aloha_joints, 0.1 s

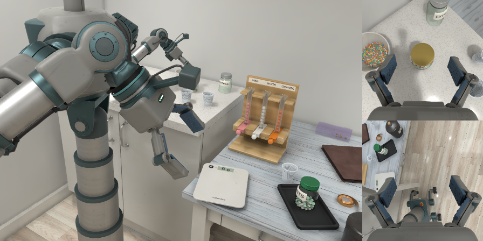R joints -28 74 61 142 -93 85 54, 350 -367 422, 62 15 -77, -13 -95 -28, 96. L joints -30 33 77 104 -118 78 -21, 199 743 243, 65 31 -70, 43 -90 0, 94. Torso joints 421. Base. Camera 395 -822 698, -13 89 -43, 99 16 4
[-0.515, 0.580, 1.348, 1.816, -2.060, 1.369, -0.370, 0.97, -0.481, 1.295, 1.068, 2.482, -1.615, 1.489, 0.939, 1.00, 0.421, 0.000, 0.000, 0.000]

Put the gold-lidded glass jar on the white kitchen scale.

[-0.507, 0.572, 1.326, 1.801, -2.069, 1.346, -0.383, 0.97, -0.481, 1.296, 1.067, 2.482, -1.615, 1.488, 0.940, 1.00, 0.421, 0.000, 0.000, 0.000]
